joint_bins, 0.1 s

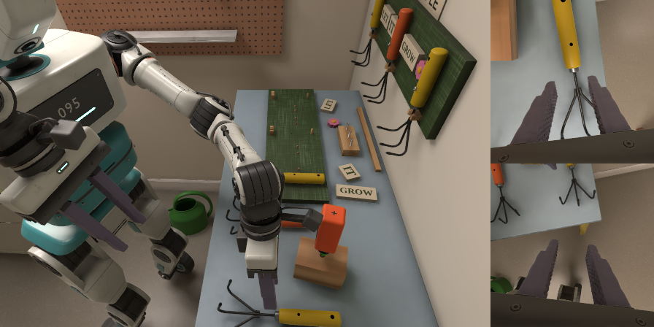R joints 112 46 -75 127 -77 96 -98, 376 -137 1134, 33 11 -94, 5 -99 -10, 40. L joints 70 -6 -51 55 48 -93 67, 597 -61 947, 18 -19 -96, 31 -92 24, 44. Torso joints 382. Base. Camera 676 -282 1545, -33 62 -71, 90 43 -5

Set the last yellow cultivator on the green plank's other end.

128 128 128 128 128 128 128 79 130 120 124 115 121 135 129 88 128 128 128 128
